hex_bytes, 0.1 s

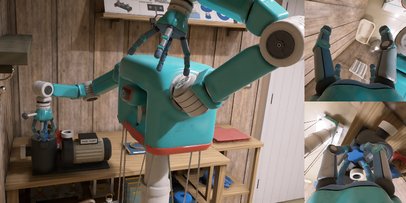R -464 500 1290, 0 100 0, -13 0 99, 33, tips 0 -23 123, 24 0 123, 0 24 123, -23 0 123. L 22 76 741, -31 91 -29, 7 32 94, 126, tips 0 73 123, 73 0 123, 0 -73 123, -73 0 123. Base. Camera 709, 2 23 97, 100 -6 0

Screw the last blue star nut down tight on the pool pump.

7FE8058027FE801611B1F8007EC8038128008038008178027EE800802800800800800800800000800800800800800800800800800800800800800800800
